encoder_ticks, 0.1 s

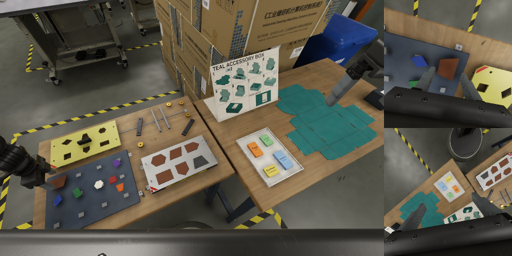R joints -14 141 27 128 -58 39 158, 383 -362 484, 0 0 -100, 0 100 0, 110. L joints 67 75 -108 91 -51 -6 40, 356 580 51, 0 0 -100, 90 43 0, 60. Torso joints 866. Base. Head 0 54. Camera 123 0 744, 58 0 -81, 0 -100 0
1888,3649,2351,3501,1390,2492,3849,110,2815,2905,823,3085,1473,1978,2503,60,866,0,0,2048,2047,2667

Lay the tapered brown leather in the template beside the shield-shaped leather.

1887,3650,2351,3500,1390,2492,3848,110,2802,2898,820,3074,1488,1978,2501,60,866,0,0,2048,2047,2667
